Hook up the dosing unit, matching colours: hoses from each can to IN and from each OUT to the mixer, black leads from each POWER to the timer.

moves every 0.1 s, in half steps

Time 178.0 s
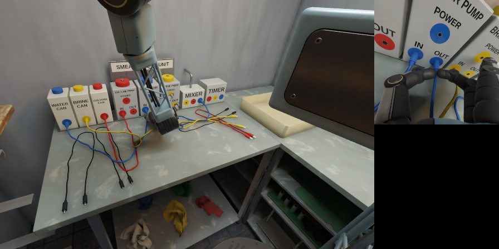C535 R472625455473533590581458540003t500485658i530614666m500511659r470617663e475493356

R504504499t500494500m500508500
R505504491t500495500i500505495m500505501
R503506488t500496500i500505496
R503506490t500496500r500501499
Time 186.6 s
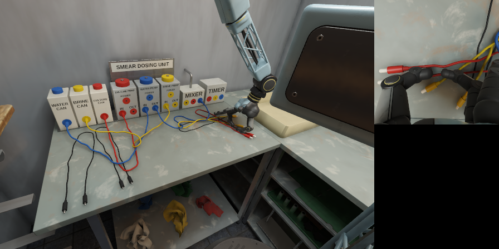C535 R578635438472596500436481574017t500480657i530624657m500520660r470625657e528479412

R488508492500502500500
R480508484502506501500t500498501
R473506478501508502500t500497502
R469504472501508502500
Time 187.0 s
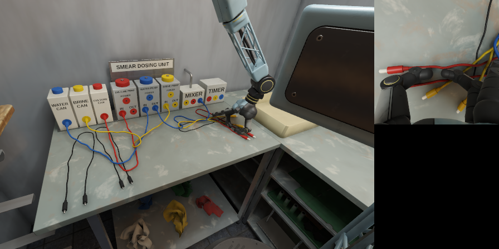C535 R575636435473596501438482577017t500480656i530624657m500520660r470625657e526478411

R469504472501508502500t500497503
R468502474501508502500t500496503
R477490481
R487478486499498502500t500496503
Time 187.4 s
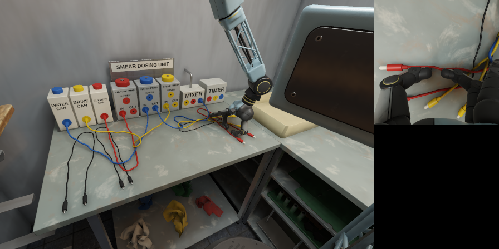C535 R569634430472596503442481579019t500477658i530624657m500520660r470625657e522475409

R498464493499490502500t500498502e490478493
R504456499498482501500t500501500
R506454502494470505500t500502499
R508456500489460509500
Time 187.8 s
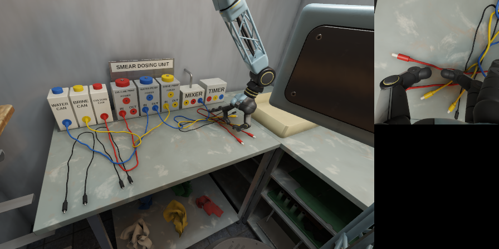C535 R569625429470595495429481568019t500477659i530624657m500520660r470625657e521469408

R510458501486452511500
R508462500485448510500t500501499
R507470498481448509500e503518503
R507482498479448506500
